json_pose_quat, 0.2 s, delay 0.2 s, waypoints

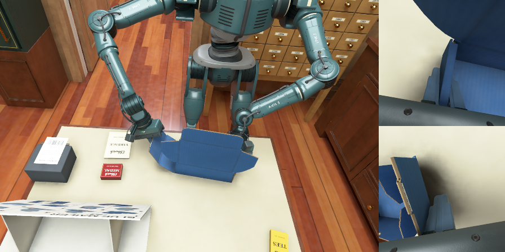R 446 -289 38, 18 41 -89, -14 -89 -44, 0. L 524 -6 22, 54 -8 -84, -15 -99 0, 9. Base. Camera 1026 -233 809, -67 6 -74, 0 100 8
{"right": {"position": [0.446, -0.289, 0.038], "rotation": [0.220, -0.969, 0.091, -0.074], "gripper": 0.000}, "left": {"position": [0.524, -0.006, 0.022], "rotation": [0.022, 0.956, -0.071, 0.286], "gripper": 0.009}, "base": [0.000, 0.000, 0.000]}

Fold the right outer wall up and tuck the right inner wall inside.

{"right": {"position": [0.456, -0.269, 0.063], "rotation": [0.227, -0.962, 0.100, -0.118], "gripper": 0.024}, "left": {"position": [0.524, -0.008, 0.016], "rotation": [0.026, 0.952, -0.076, 0.297], "gripper": 0.000}}
